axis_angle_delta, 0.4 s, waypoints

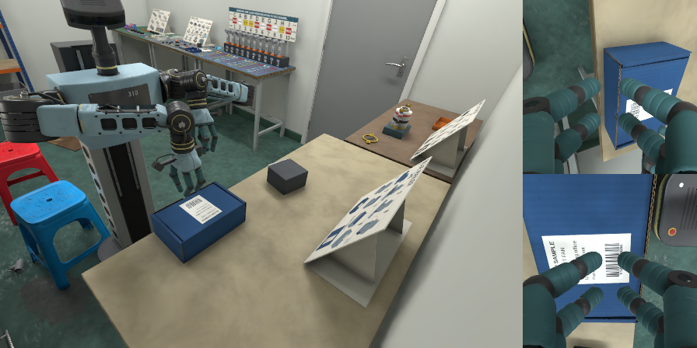R 495 -14 956, 2 1 -100, -100 0 -2, 12, tips 19 -14 131, 19 14 131, -19 14 131, -19 -14 131. L 389 132 986, 37 -14 -92, 93 0 37, 15, tips 18 16 131, 19 -16 131, -19 -16 131, -19 16 131. Base. Camera 1043 -350 1460, -52 63 -58, 74 67 7

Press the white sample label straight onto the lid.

right position: -4.9 -11.6 3.4; rotation: 0.74 -0.67 0.08 8.2; thumb: 0.0 0.0 0.0; index: 0.0 0.0 0.0; middle: 0.0 -0.1 0.0; ring: 0.0 -0.1 0.1
left position: 0.0 -0.1 0.0; rotation: 1.00 -0.04 0.07 0.1; gripper: 1.5; thumb: 0.0 0.0 -0.1; index: 0.0 0.0 0.0; middle: 0.0 0.0 0.0
base: 0.0 0.0 0.0
